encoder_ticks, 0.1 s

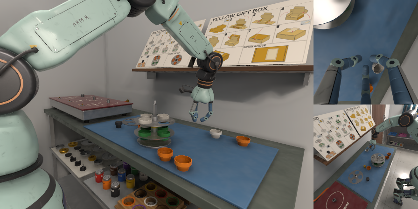R joints 14 35 79 22 52 -20, 591 -83 113, 17 23 -96, 98 -14 14, 22, tips 0 -19 146, 17 10 147, -16 9 146. Torso joints 230. Base. Camera -63 -448 291, 72 68 -17, 69 -72 2
2207,2448,2946,2303,2637,1825,22,0,-19,146,17,10,147,-16,9,146,230,0,0,2048

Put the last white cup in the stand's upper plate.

2228,2517,2861,2328,2620,1889,22,0,-19,146,17,10,147,-17,10,146,230,0,0,2048
